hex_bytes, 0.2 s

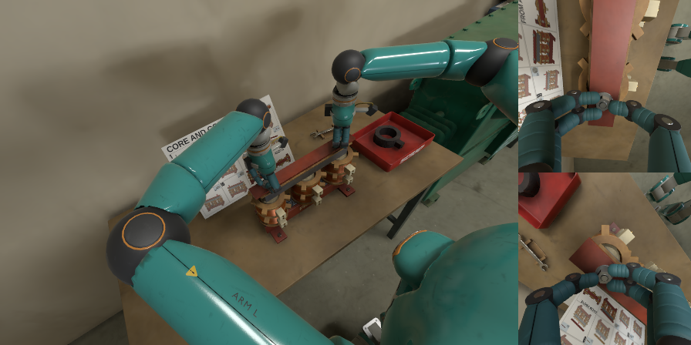R 160 529 521, 1 100 1, -18 1 -98, 10, tips 0 -16 129, 12 12 130, -12 10 131. L -64 528 382, -2 100 -1, 56 0 -83, 8, tips 0 13 129, 12 -14 130, -12 -10 130. Base. Camera 755, -12 77 63, 99 16 0

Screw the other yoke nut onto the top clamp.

7FE8008047F17F8DBEFFF80080D7F38007F17FD8007ED7E780C807803805815DB9FFF800800800800800800800800800800800800
